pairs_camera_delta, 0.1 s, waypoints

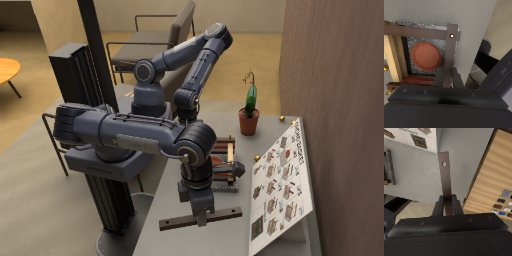R 21 211 756, 6 80 59, 16 58 -80, 19. L -9 77 1249, 6 80 60, -100 0 10, 19. Base. Camera 937, -6 -80 -59

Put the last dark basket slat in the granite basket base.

R: position x=+18 y=-29 z=+75 rotation rx=-0.7 ry=-9.9 rz=-7.1 grip=-19 | L: position x=+0 y=+5 z=+4 rotation rx=-0.3 ry=+0.0 rz=-0.2 grip=+8 | base forward=+0 left=+0 turn_left=+0.0
